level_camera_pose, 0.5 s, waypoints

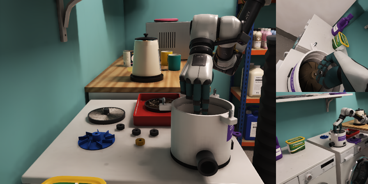R 158 220 583, 0 100 0, -35 0 -94, 17, tips 15 30 124, 24 62 125, 6 62 126, -9 40 58, -21 40 53. Base. Camera 354, -1 28 96, 100 3 0
R540555396500600500465500406017t500500500i500500500m500500500r500500500l500500500 B500500500

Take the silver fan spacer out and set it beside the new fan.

R530540395500600500465500406001t501511497i499494498m500494498r499502499l500501498
